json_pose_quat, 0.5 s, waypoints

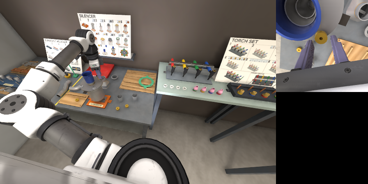R 676 357 222, 0 1 -100, 86 51 0, 35. Base. Head 11 49. Camera 247 15 610, 65 13 -75, 20 -98 0
{"arm": {"position": [0.676, 0.357, 0.222], "rotation": [0.002, -0.494, -0.870, -0.003], "gripper": 0.035}, "base": [0.000, 0.000, 0.000], "head": [0.199, 0.848]}

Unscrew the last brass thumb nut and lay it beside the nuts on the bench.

{"arm": {"position": [0.673, 0.360, 0.210], "rotation": [0.005, -0.668, -0.744, 0.001], "gripper": 0.000}, "head": [0.198, 0.848]}
